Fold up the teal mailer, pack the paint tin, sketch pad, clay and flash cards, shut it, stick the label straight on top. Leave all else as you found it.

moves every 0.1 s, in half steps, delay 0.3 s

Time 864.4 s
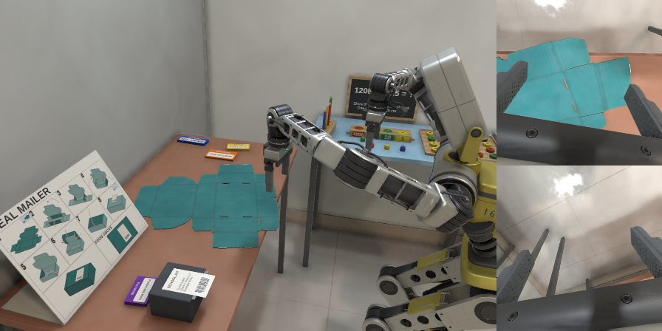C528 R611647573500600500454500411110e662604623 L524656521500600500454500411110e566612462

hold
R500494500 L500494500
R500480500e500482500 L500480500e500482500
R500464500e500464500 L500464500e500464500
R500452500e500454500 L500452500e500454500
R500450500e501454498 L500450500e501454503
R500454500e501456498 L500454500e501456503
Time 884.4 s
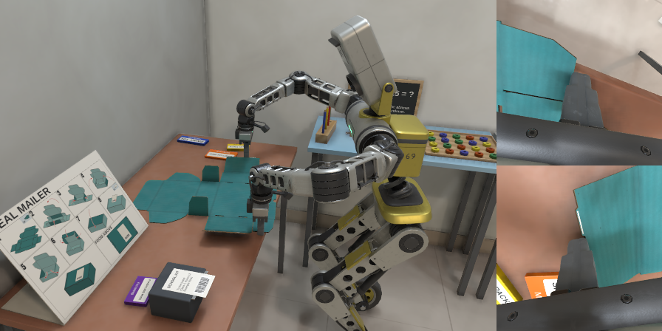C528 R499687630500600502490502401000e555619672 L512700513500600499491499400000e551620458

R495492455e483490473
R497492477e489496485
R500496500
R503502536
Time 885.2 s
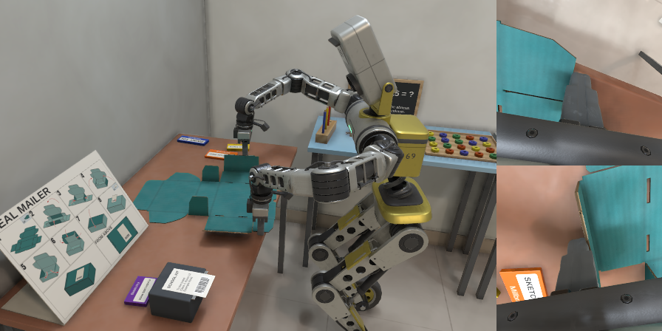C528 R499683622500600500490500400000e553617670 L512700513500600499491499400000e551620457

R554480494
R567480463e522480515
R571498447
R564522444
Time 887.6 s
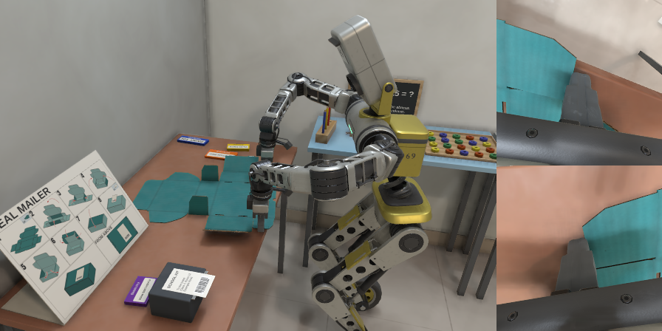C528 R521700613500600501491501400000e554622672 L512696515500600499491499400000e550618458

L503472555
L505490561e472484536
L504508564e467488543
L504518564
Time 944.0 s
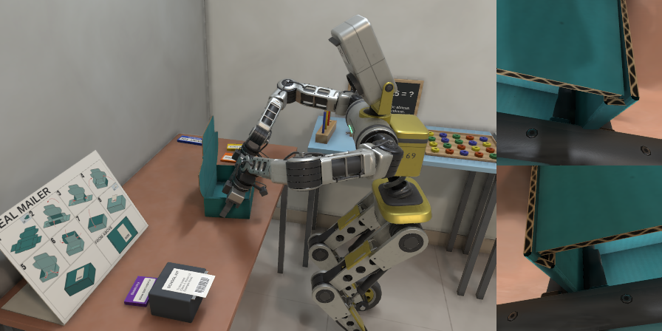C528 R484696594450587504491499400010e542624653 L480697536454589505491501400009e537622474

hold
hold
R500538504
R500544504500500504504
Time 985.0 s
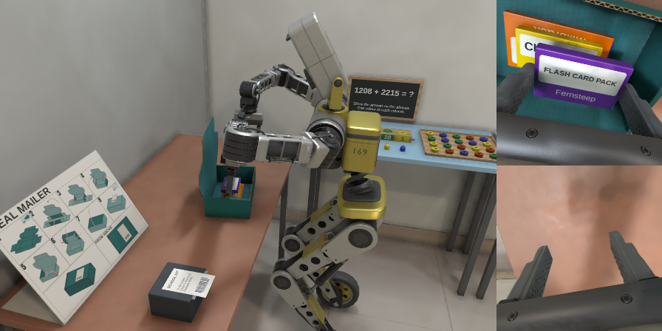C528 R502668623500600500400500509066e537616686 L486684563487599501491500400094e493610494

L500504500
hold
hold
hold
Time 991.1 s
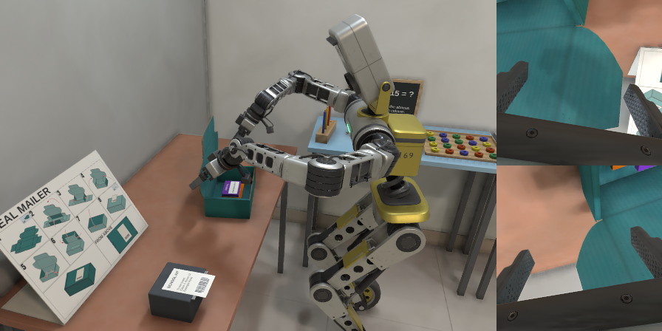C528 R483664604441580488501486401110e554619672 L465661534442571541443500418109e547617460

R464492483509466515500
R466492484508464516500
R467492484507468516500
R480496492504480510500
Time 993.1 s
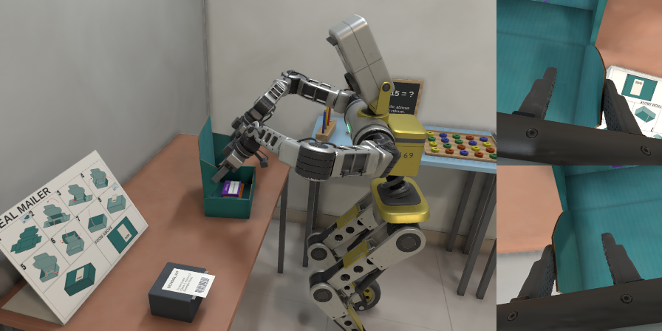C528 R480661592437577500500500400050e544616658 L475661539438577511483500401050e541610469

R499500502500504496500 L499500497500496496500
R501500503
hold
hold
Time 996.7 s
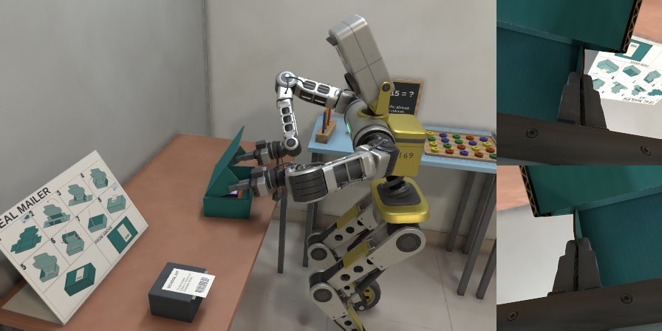C528 R490671592404527509491500400011e540614646 L486671538404528508492501400002e539627467

R506500500500500496500
R528500501498500480500
R546494498496500468500
R552486495493502465500
R547476496488504465500
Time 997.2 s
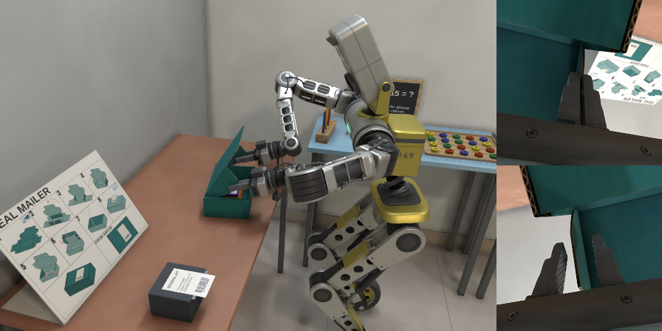C528 R491671592405530509491500400030e540613647 L486671538404528508492501400002e539627467

R538466496484508465500
R530458495481512468500
R523454490480514470500
R520452489478518474500
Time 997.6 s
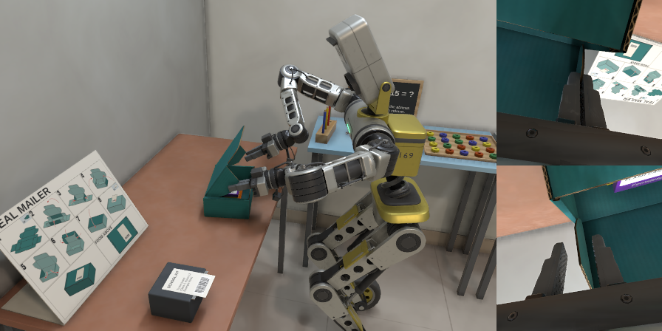C528 R502667591416554507489496401030e545606653 L486671538404528508492501400002e539627467

R515450485477522477500
R511450483477524482500
R508452480478524485500
R505452478477526488500
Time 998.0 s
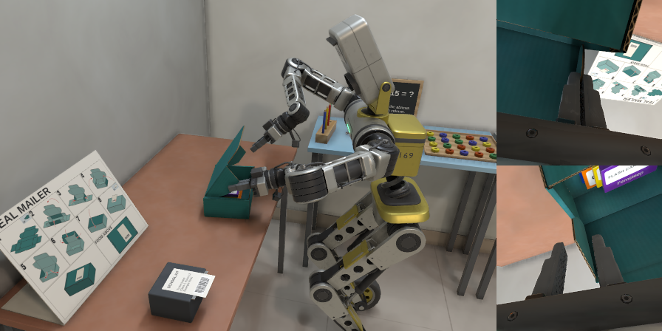C528 R507657588430571506475484405030e548601655 L486671538404528508492501400002e539627467

R505452478476528490500
R505452478477528493500
R503450477478530495500
R497452475480530496500
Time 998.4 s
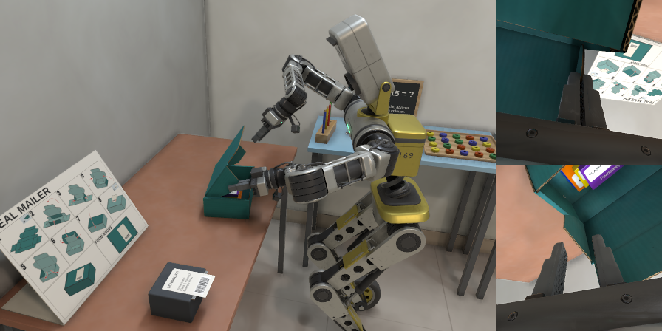C528 R508646584439579505455471415030e548598652 L486671538404528508492501400002e539627467

R488454478480530496500
R478458480479530498530
R468462483479530498500
R461468484479530498500
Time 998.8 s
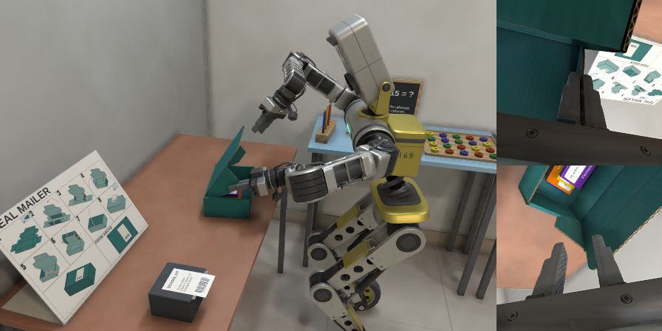C528 R508636579443582505437461433030e548594647 L486671538404528508492501400002e539627467

R457470484478530500500
R454474485480530502500
R451480487480530502500
R453494489480532502500
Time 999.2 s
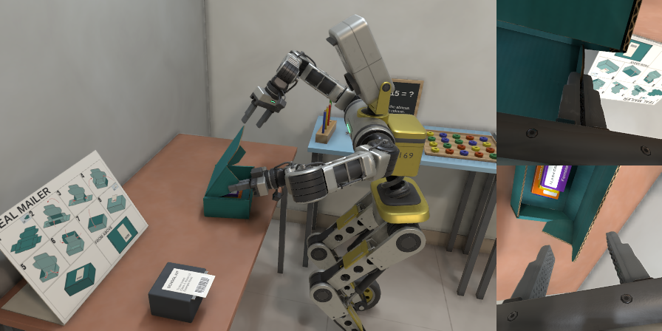C528 R501628575446584505423453456060e547593641 L486671538404528508492501400002e539627467

R455514494480532502500e492506482
R460530497481530503500
R466540499481530503500
R478544500482526501500
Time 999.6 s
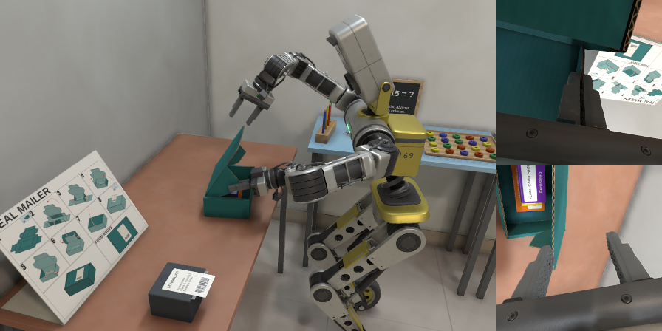C528 R491625572446584505417448482060e545593636 L486671538404528508492501400002e539627467

R504540502489516500500
R528540501
R533548498
R524560499
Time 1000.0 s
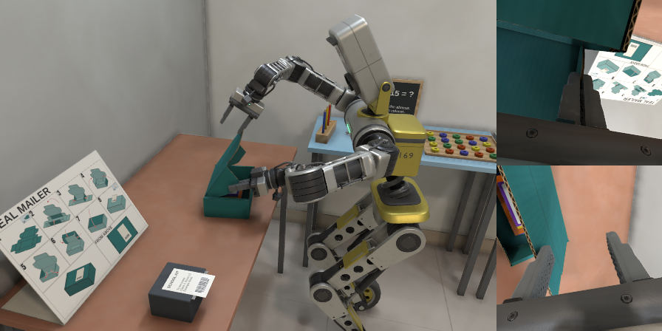C528 R485633572446584505416446507060e543597636 L486671538404528508492501400002e539627467

R509568499500498496500
R497572501500498489496
R490568503500498478500
R487558501500500470490
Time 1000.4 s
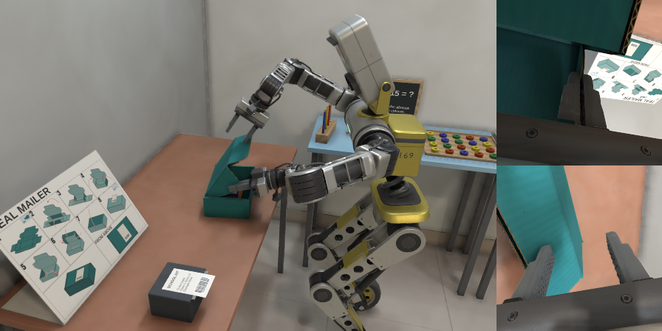C528 R491643572446584505416446508060e542601638 L486671538404527508492501400002e539627467

R482546501498500467500
R478532502498498469491
R481522503498498478500
R486516503499500487500
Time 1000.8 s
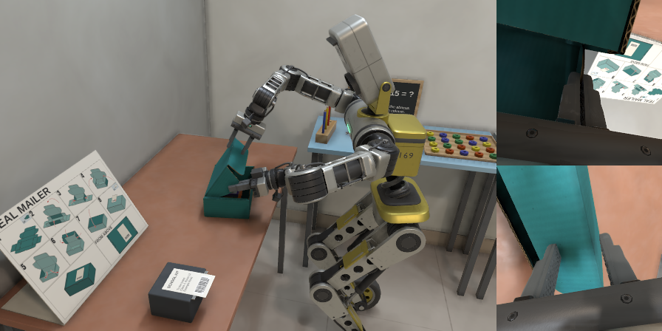C528 R489655572461592504409461509045e539608636 L486671538404527508492500400002e539627468

hold
R496506500
R497504501500498500490
hold
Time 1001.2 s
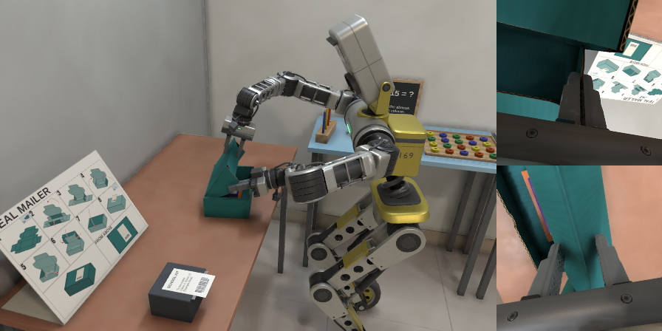C528 R486658572475597502404474509036e537611633 L486671538404527507492500400002e539627468

L499500502499502497528
hold
hold
hold
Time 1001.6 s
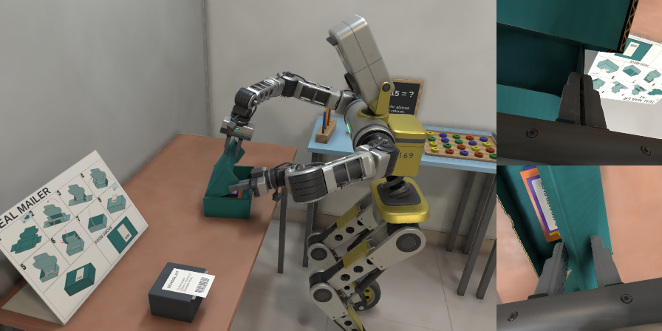C528 R485658572474597502404474509027e537611633 L486671538404527508492500400002e539627468

R500504500
L514506497500500489500
L534518497498500473500
L541522495497500464500
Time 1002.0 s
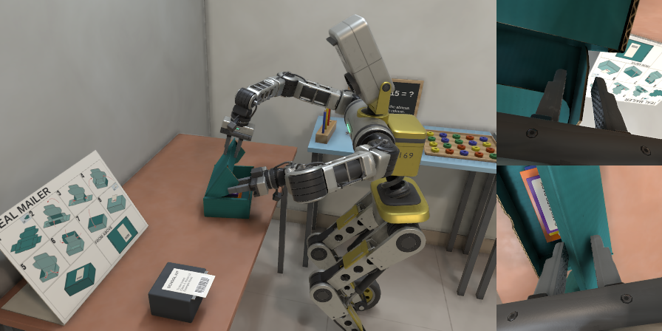C528 R485658572474597502404474509027e537611633 L486671538404528508491500400030e539627467

L539520494497498460500e510474491
L522510468497490464500e521472481
L504502432500480470500e539476462
R509510499501500503500 L483492411510480480500e566492439
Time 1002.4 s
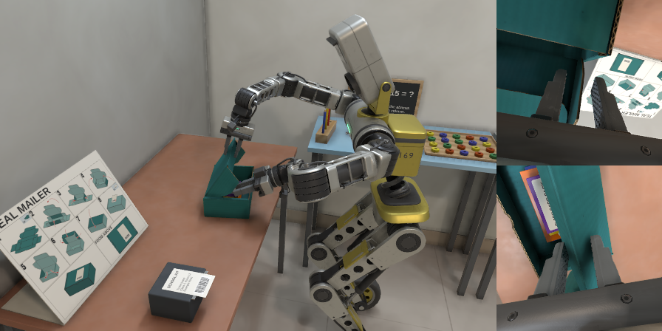C528 R485658572474597502404474509027e537611633 L492675537412547508491500400030e541623465

R520520498501500509503 L465482408525484493500e590508424
R529534497502500516500 L467486413532486500500
R536546497503498519506 L482496419533486503500
R534556497501498518500 L492502421533486503500
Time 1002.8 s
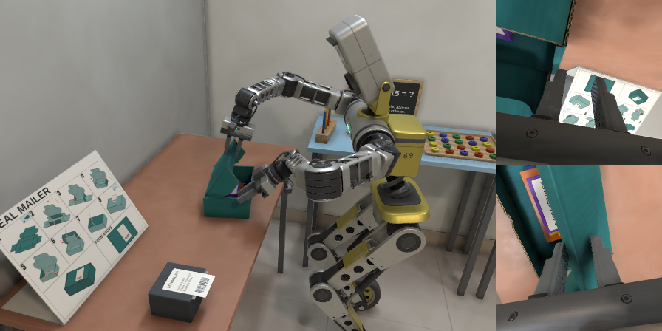C528 R486659572472596502404472509029e538611634 L492674523422562501503505400030e554621453

R529558499501500513507 L493504422532486502500
R518556499501500507500 L495504422532486502500
R511548500499500502508 L494504424533486503500
R520536499499500491500 L494504424533486503500
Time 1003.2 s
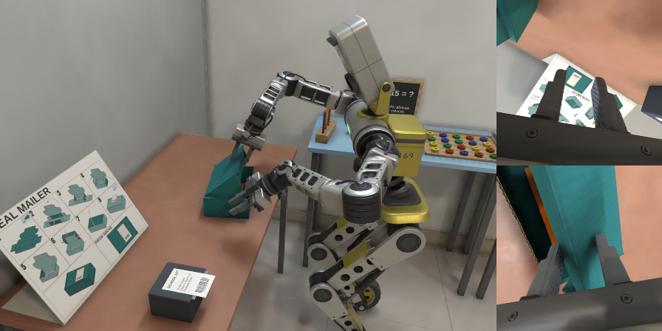C528 R493667572458591504409458508045e538613638 L488673505420560508513530406030e574628442

R539520499498498478527 L494504424533486503500
R543512496499498471500 L495504422533486503500
R527504498497500475500 L495502422533486503500
R519514497499500482500 L496504425532486502500
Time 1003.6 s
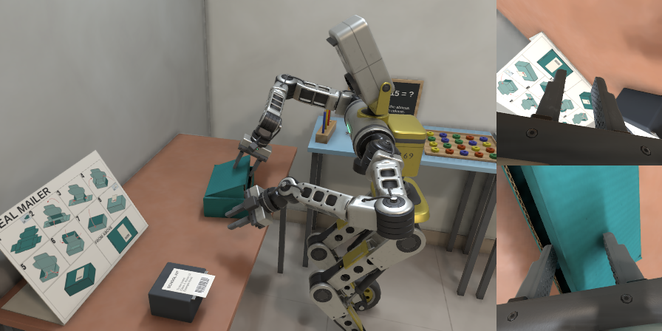C528 R498675571460591504409459508069e537616639 L486674489418556514522552418030e590633438

R516526498 L496504425532486502500
R516534498 L496502425533486503500e530506501
R511534500 L496502425533488505500e521510502
R504532500 L496502427531488504500e514512502
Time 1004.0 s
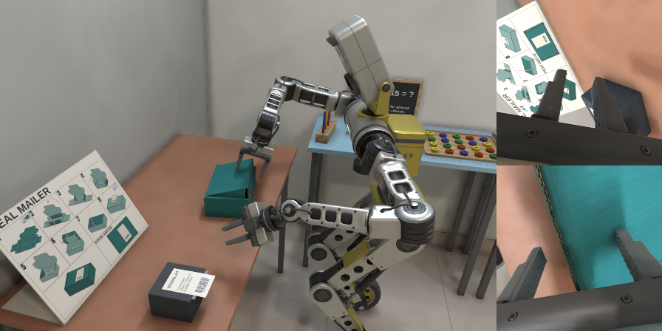C528 R503677571473596502404473509081e537618639 L485674473416551518529571436030e599634438

R504532500 L496504427532486502500e512520503
R503524499 L496502427532486502500e507524503
R503516499 L494502424533486503500
L494504424533488503500
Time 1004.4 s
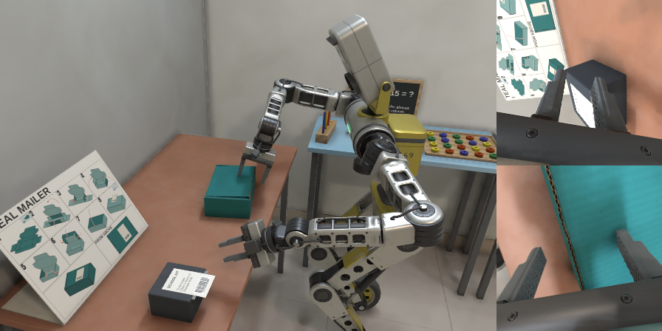C528 R504684571473596502404473509081e537620639 L484675456413544521532585457030e603637438

L494502426533488503500
L495502444525490502500
L496502472513494501500
hold
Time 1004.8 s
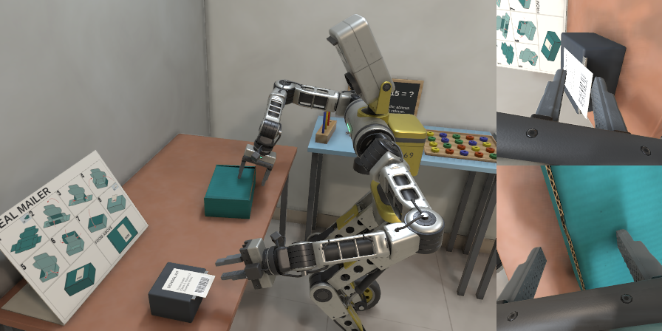C528 R504684571471596503405471509081e537620639 L483675440410537523533593482030e602643439

hold
hold
hold
L498502499
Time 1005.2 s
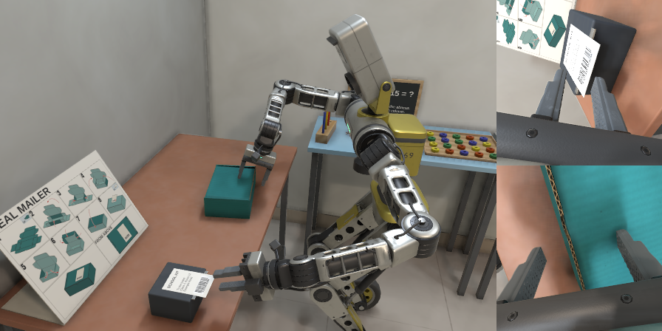C528 R504684571471596503405471509081e537620639 L483675434409534522533594492030e602644439

L496502498
hold
L497502501
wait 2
R503486499 L491508501497500486500
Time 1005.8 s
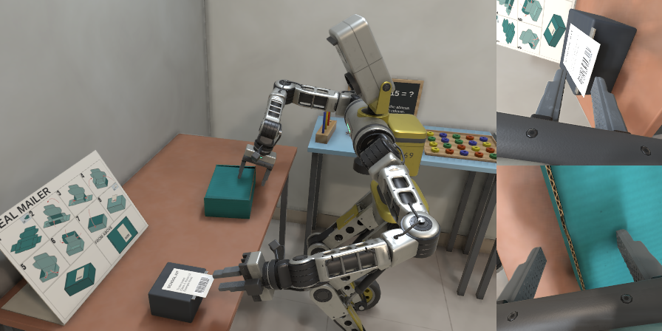C528 R504684571471596503405471509081e537620639 L482676434409534522533594492030e601644439

R504456502 L481516505494500472500
R505424515 L472518510494500478500
R509418532 L471516508
R507438561 L474514505
R505466588501500498500 L479510504
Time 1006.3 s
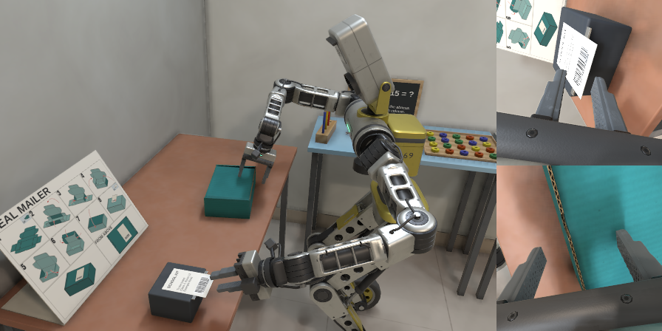C528 R504678571473596503404473508080e538616640 L480678435414546521544589489030e595637438

R503482603e540492588 L488506504
R503486603e546496588 L496502500500500500470
R503486603e550500583
R501486602
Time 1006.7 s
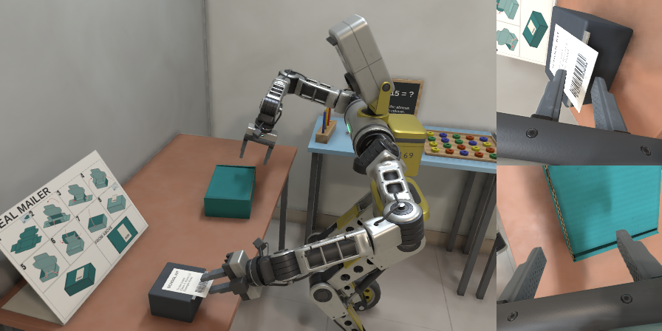C528 R506666586474596502404474508080e544612656 L474680437414547521546588489030e589634438

R500490604
R502488596 L503514499500500496500
R501492561 L502500501
L500480500e503494497
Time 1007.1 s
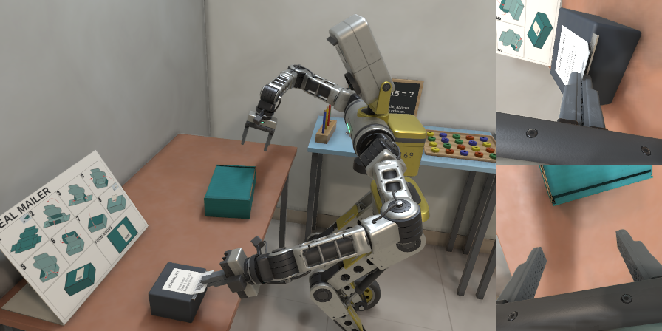C528 R507663608474596502404474508080e556613673 L474679437413545521544589489000e589634438

L496450500500500496500e503492497
L496428500500500496500
L496418500497500490500
L497420507496500488500
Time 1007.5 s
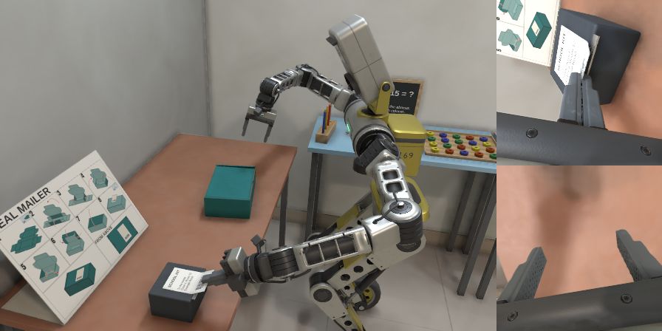C528 R507662619474597502404474508080e561614678 L474675437414547521546588489000e590633438

L501434539497498490500
L506452574500494494500
L509468594500494496500
L510482601499494497500
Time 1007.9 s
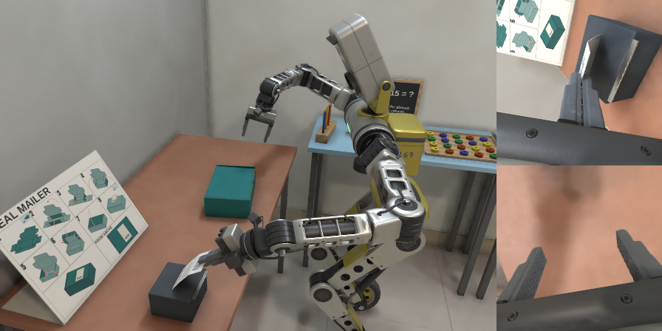C528 R507662619474597503404474508080e561614678 L473659438417553520551585487000e590632438

L512494602500494496500
L512498602502494496500
L509498603502494496500
L509500603500494496500
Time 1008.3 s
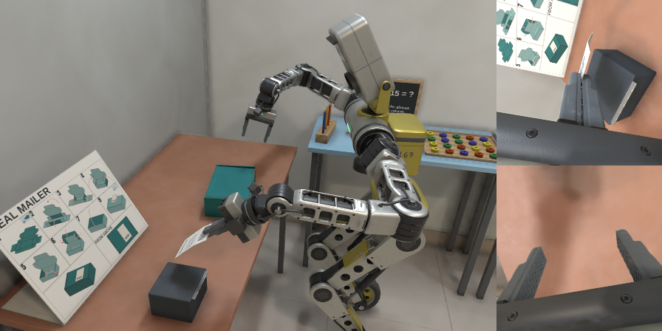C528 R507662619474597503404474508080e561614678 L475653459418556516555583489000e591631438

L512500602500494496500
L512500602500496496500
L510500601502496496500
L509500603502494496500
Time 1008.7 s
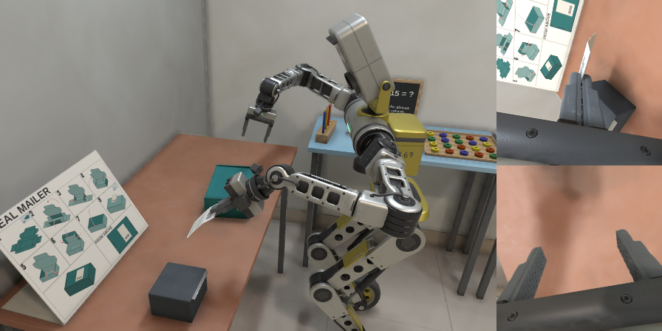C528 R507662619474597503404474508080e561614678 L478652481420558512557581491000e584628439

L512500602500494496500
L511500595500494496500
L506500559
L502500522
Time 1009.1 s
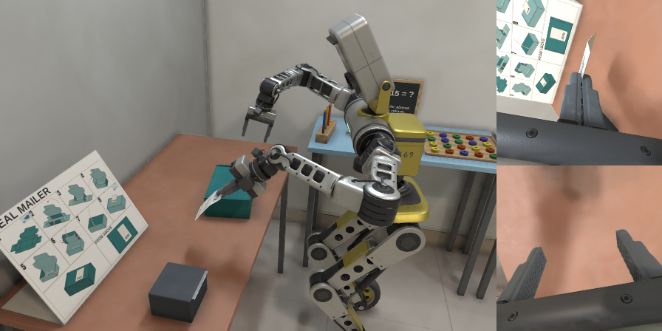C528 R507662619474597503404474508080e561614678 L481652503421560509560580493000e569621444

hold
hold
hold
L501500498
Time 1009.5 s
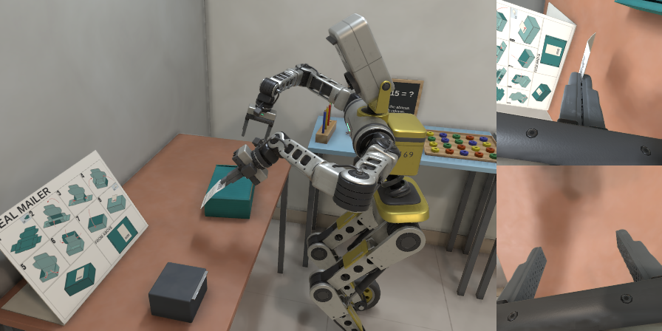C528 R507662619474597503404474508080e561614678 L482652513422562507561579495000e563619448

R499500502
hold
hold
hold
L499500502
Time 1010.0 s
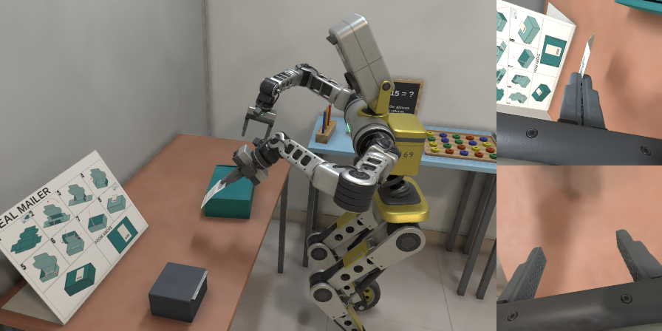C528 R507662619474597503404474508080e561614678 L482652513422562507561579495000e563619448

L496500509
L493500521
L488500539500502500500e462506523
L487500557498504499500e448512533
R498500499 L488502575499504497500e434518544
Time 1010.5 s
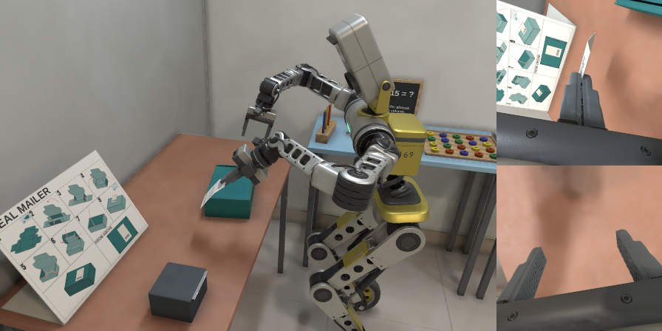C528 R507662619474597503404474508080e561614678 L481652515422562507561579494000e561618449

L492500588501504498500e427524556
L497504596501504498500e426534565
L505506599e428540576
Re502500501 L512508596e434548581
